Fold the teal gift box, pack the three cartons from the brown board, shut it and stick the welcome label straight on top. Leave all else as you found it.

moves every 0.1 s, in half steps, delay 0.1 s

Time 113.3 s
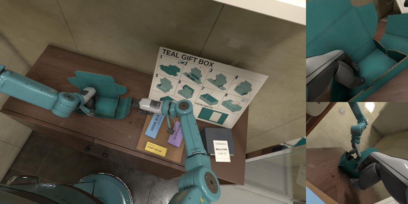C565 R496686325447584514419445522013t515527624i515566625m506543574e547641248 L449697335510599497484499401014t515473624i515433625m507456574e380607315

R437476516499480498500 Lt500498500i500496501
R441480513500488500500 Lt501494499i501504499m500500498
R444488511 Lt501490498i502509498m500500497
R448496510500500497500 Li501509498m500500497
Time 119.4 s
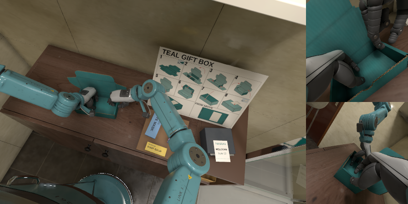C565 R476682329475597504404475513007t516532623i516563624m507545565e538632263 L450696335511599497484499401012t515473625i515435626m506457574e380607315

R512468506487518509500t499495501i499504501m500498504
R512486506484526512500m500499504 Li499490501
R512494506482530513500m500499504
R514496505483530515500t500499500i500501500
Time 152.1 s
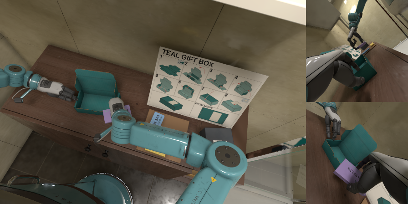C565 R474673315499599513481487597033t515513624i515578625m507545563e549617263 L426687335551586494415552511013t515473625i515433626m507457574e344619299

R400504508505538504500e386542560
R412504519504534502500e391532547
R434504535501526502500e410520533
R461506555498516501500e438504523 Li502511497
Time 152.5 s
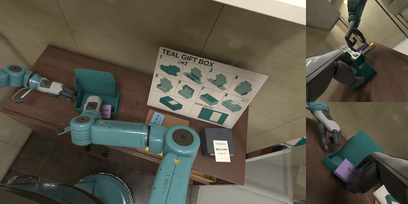C565 R457674318500599515503485599033t515513624i515578625m507545563e531623272 L426687335551586494415552511013t515473625i515433626m507457574e344619299

R483510576494506499500
R499514580493500500500
R502524565491498501500
R503538542490498503500
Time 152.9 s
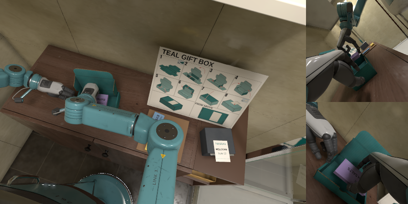C565 R454677332501599511509489599033t515513624i515578625m507545563e520623276 L426687335552586494415552511013t515473625i516434625m507457574e344619299

R502556520488500501500 Li501510498
R500564507488500501500e484518495
R502562503491498501500e486518495
R501552502494498502500e488518494
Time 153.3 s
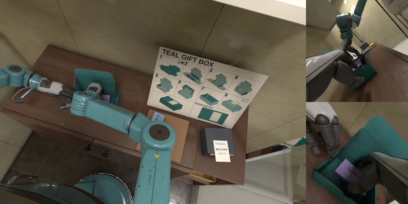C565 R454688336500600502508498600033t515513624i515578625m507545563e515626276 L426687335551586494415552511013t515473625i515434625m507457574e344619299

R501542502
R500528503
R501514502
hold
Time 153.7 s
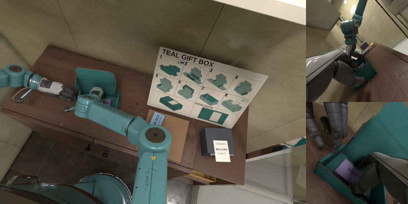C565 R454696336500600500508500600033t515513624i515578626m507545563e513630274 L426687335551586494415552511013t515473625i515433626m507457574e344619299

hold
Rt501506500i500494500
Rt500499500i499500500 Li502512497
Ri500501500
Rt500499500i500502500
Rt500498500i500502500
R500502503t500497500i500503500
Ri500504500
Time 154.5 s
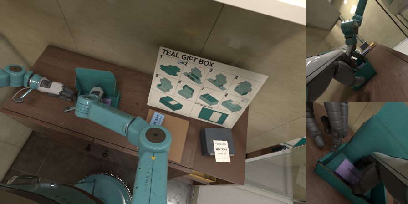C565 R454696336500600500508500600037t515511624i515580626m507545563e513630274 L426687335551586494415552511013t515473625i515433625m507457574e344619299

Li501513497
Ri500505500
Ri500505499
Rt500498500
Ri500505499 Li502513497
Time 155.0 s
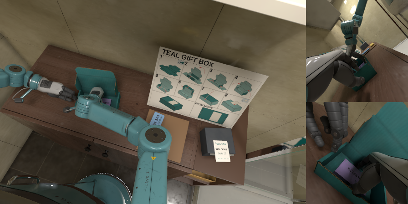C565 R454696336500600500508500600039t515510624i515582625m507545563e513630274 L426687334552586494415552511013t515473625i515433625m507457574e344619299

R500484503t500497500
R500454503
R501428502502502499500i500503500
R500418497509502499500e522462514 Li502511497
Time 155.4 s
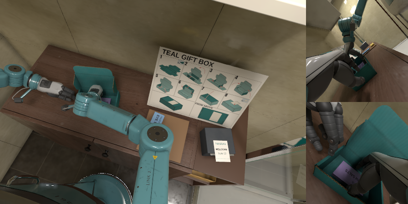C565 R454690336500600501508499600042t515508625i515585625m507545563e514628275 L426687335552585494415552511012t515473625i515435625m507457574e344619299

R499424488513500498500t500501500i500501500
R498444474514500499500i500499500m500499502 Li502511497
R499466454513500498500t500502500i500498500m500499506 Li502511497
R501484430510500497500i500498500m500498507
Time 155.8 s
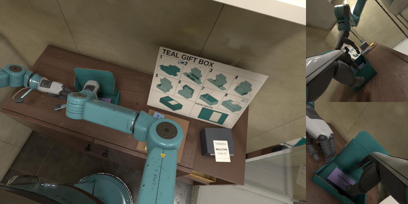C565 R454675332500599511508489599042t515509624i515586625m507544564e519622276 L426687335552585494415552511012t515473625i515434625m507457574e344619299

R508496423507496500500m500499507e531508488
R520498436504492499500m500500506
R537500456500484497500
R550500474498472497500
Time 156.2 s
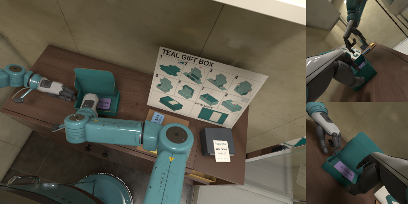C565 R457673318501599516504484599039t515509624i515584625m507543573e527624274 L426687335552585494415552511013t515473625i515434625m507457574e344619299

R561502488495464496500
R566502496493464497500e585460461 Li501511498
R569500500493464497500e580454457
R569500500495464496500e575456453
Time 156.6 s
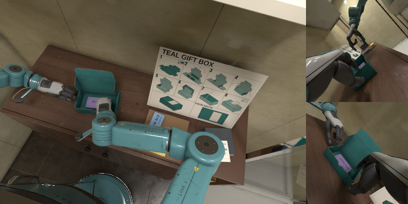C565 R472673315499599513475487596039t515509624i515584625m507543574e548616264 L426687335552586494415552511013t515473625i515433626m507457574e344619299

R569500500495464496500e566456452
R569500500493464497500e558452453
R569500500494464499500e548446458 Li502512497
R568502498494464499500e537446463
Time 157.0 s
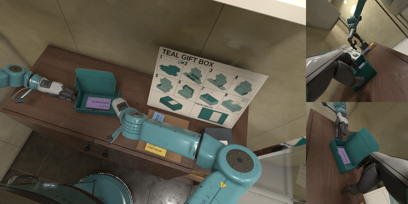C565 R485673314499600510452491588039t515509624i515584625m507543574e558608256 L426687334552585494415552511013t515473625i515433626m507457574e344619299

R568504498493464497500
R565506498493462497500
R562510497495464496500e507446493 Li502511497
R559512499496468498500e509484486
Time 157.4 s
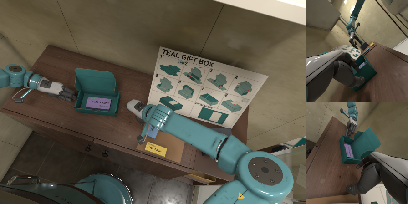C565 R501675313499600505428495569039t515509624i515584625m507543574e565593250 L426687335552585494415552511013t515473625i515434626m507457574e344619299

R556516496496470498500e517524473
R556522492496466498500e516550471
R556528489495464496500 Li502512497
R555526490495464496500
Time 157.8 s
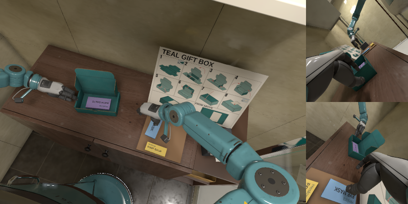C565 R514679311500600502414499551039t515509624i515584625m507543574e568601244 L426687335551586494415552511013t515473625i515433625m507457574e344619299

R546522492496470498500
R525514494497482500500
R507506500
hold
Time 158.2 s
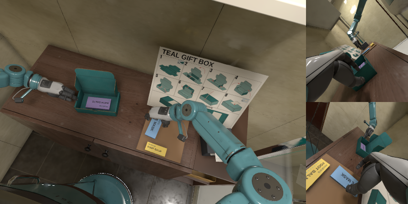C565 R520682310500600500407500538039t515509624i515584625m507543574e568605244 L426687335551586494415552511013t515473625i515434625m507457574e344619299

hold
R500530507500502500500
R501558512
R500564507500502500500
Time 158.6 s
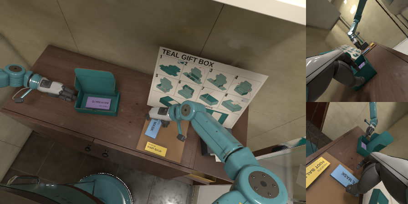C565 R520686311500600500408500538039t515509624i515584625m507543574e567606244 L426687335551586494415552511013t515473625i515434625m507457574e344619299

R501552504
R501530502
hold
hold
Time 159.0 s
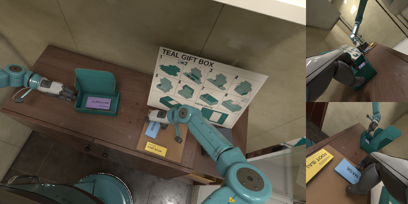C565 R520695311500600500408500539040t515509624i515584625m507543574e565613246 L426687335551586494415552511013t515473625i516434625m507457574e344619299

Rt500502500i500497500
Rt500504500i500494500 Li501512496
hold
Rt500504500i500495500
Rt500504500i500495500
Li501511498
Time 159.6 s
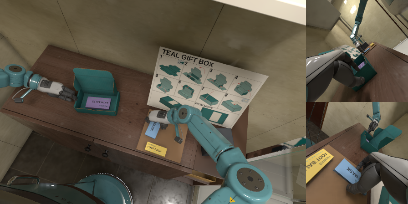C565 R520695311500600500408500539034t515512624i515579625m507543574e565613246 L426687335552586494415552511012t515473625i515435624m507456574e344619299

Rt500504500i500495500
Rt500499500i499500500 Li501510498
Rt500504500i500496500
Rt501508499i501492499m500500497
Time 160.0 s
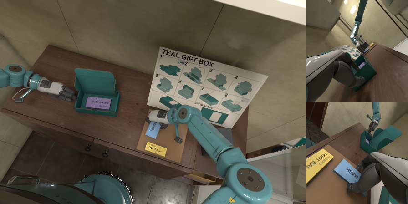C565 R520695311500600500408500539031t515514625i515577625m507543574e565613246 L426687334551586494415552511013t515473625i515433625m507456574e344619299

Rt501511499i501490499
Rm500500497 Li502512498
Rt501511498i501488498m500500497
Rm500500497
Rm500500497 Li502512497
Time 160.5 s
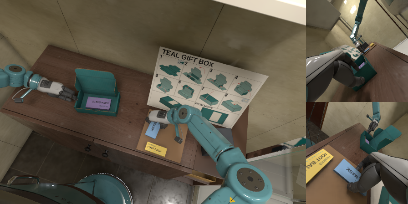C565 R520695311500600500408500539029t515516624i515576625m507543570e565613246 L426687335551586494415552511013t515473625i515433626m507457574e344619299

Rt500510499m500500497
hold
Rm500500497
R501496502
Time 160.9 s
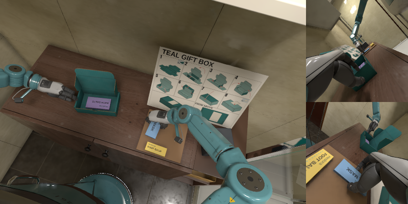C565 R520695311500600500408500539029t515516624i515576625m507543566e565613246 L426687335552585494415552511013t515473625i515434626m507457574e344619299

R501470502e507474500
R497442502m500501498
R488430504502504499500 Li502512497
R478434504500510500500
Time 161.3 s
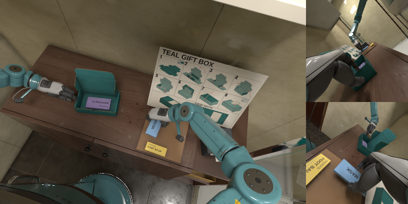C565 R520687311500600500408500539029t515516624i515575625m507544563e566608246 L426687335552585494415552511013t515473625i515434626m507457574e344619299

R463450507501522502500
R450466509504532502500
R441476511504534502500e491454521
R440482509504534502500e486458528
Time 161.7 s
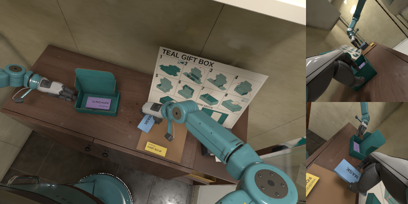C565 R511677313500600503417499555029t515516624i515575625m507544563e568600245 L426687335552585494415552511013t515473625i515434626m507457574e344619299

R440488506504532505500e486484522 Li501512496
R438492503504532505500e493522510
R437494506505534504500e493548507
R436496507505536504500
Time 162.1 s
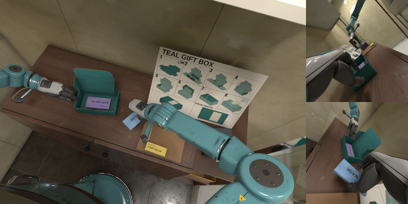C565 R498674313499600505432495573029t515516624i515575625m507544563e565597249 L426687335552586494415552511012t515473625i515435625m507457574e344619299

R433498506505538504500
R431500508505538504500 Li502510498
R431502508507538503500
R430502506507538503500
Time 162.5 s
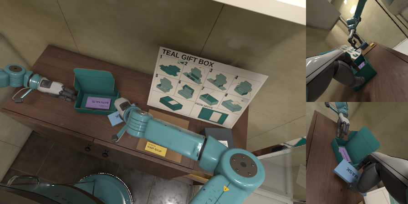C565 R484674315498600509455491589029t515516624i515575625m507544563e560609254 L426687335551586494415552511013t515473625i515434625m507456574e344619299

R429502504505536504500e434544548
R429502504504536502500e428538550
R430502506504538502500e418538547 Li501511498
R432504505505538504500e413538541
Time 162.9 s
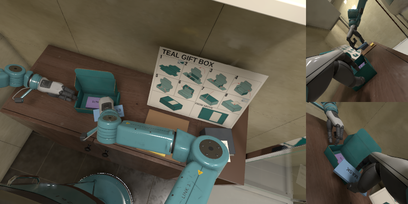C565 R468674316499599513481487597029t515516624i515575625m507544563e546619264 L426687335551586494415552511013t515473625i515433625m507456574e344619299

R437504511506534501500
R448504523503530500500
R460506541500522503500 Li502512497
R479508562496512501500
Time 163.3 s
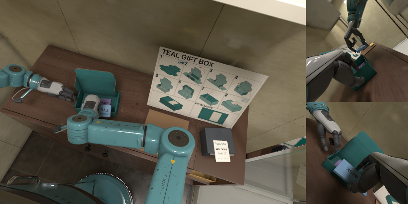C565 R456674319501599516505484599029t515516624i515575625m507544563e528626272 L426687334551586494415552511013t515473625i515433626m507457574e344619299

R492510575493502500500
R498514573493500500500e476486515
R501528556491500501500 Li502512497
R500544534488498501500
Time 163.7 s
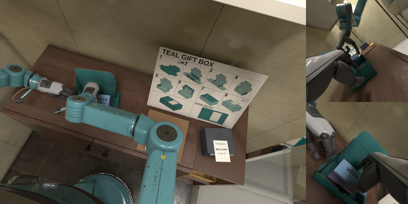C565 R454677333501599510509490599029t515516624i515575625m507544563e520625275 L426687335552586494415552511013t515473625i515434625m507457574e344619299

R503554518487498502500
R501556509487500502500
R500550503491500501500
R498540501
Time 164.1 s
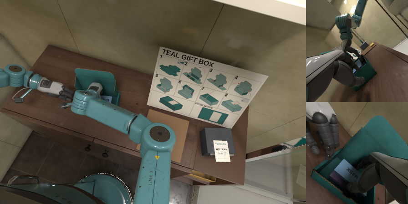C565 R454688336500600500509500600029t515516624i515575625m507544563e515628275 L426687335551586494415552511013t515473625i515434625m507457574e344619299

R501526502
R501512502
hold
hold
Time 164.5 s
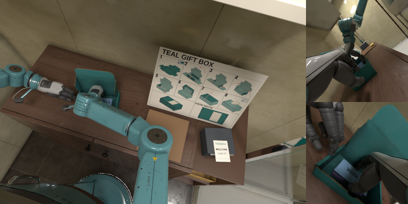C565 R454693336500600500508500600029t515516624i515575625m507544563e514631274 L426687335551586494415552511013t515473625i515434625m507457574e344619299

Rt500509499i501492499m500501500
Rt500503500i500497500m500501500
Rt500499500i500501500m500499500 Li502512497
Rt500499500i500501500m500499500
Rt500498500i500502500
Rt500498500i500502500
Rt500497500i500503500
Ri500503500
Rt500499500i500503500
Ri500503500
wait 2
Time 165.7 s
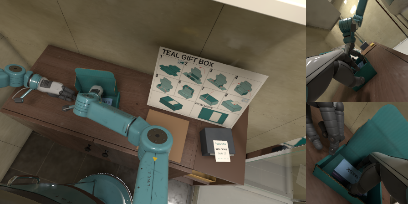C565 R454693336500600500508500600036t515511624i515580625m507544563e514631274 L426687335552586494415552511013t515473625i515434625m507457574e344619299

R500494503i500502499
R500468503e507478510
R500440500
R499426496509500499500
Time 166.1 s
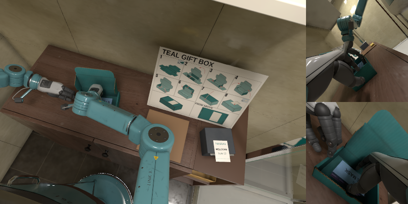C565 R454688336500600500508500600036t515511624i515580625m507544563e515629274 L426687335552586494415552511013t515473625i515434625m507457574e344619299

R499430486518500497500 Li501512497
R500450466516500498500i500500501m500500504
R499470447512500499500t501501500m500499507e527498493
R503488429510500500500m500498507e529504489
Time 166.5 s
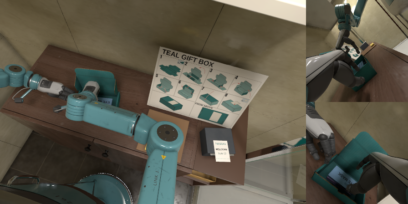C565 R454675331501599511508489599037t515511624i515582625m507544565e520625275 L426687335552585494415552511013t515473625i515434625m507457574e344619299

R513496422509500499500t500501500m500500506
R533500437503502498500m500501505
R555500460497506500500 Li502512497
R579502480494508502500e568492471
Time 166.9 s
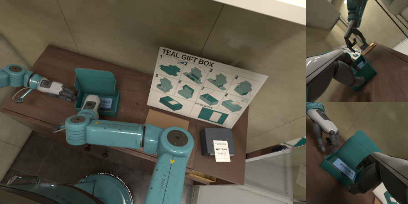C565 R461674316502599516510484598036t515512624i515582625m507544573e530627270 L426687335552585494415552511013t515473625i515434625m507457574e344619299

R599500493493508500500e582482463
R605500498493508500500e583478455
R606500497493508500500e580478450
R607500494493508500500e576476445
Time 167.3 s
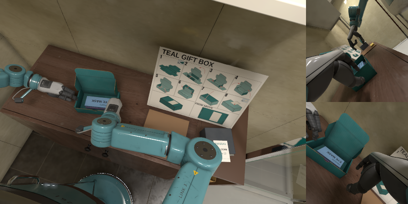C565 R480674314501599512515488598036t515512624i515582625m507544574e544624264 L426687335552585494415552511013t515473625i515434625m507457574e344619299

R605502488493510500500e571476438
R599508473494510502500e564480431
R589516453492510503500e559484425
R575522433491510501500
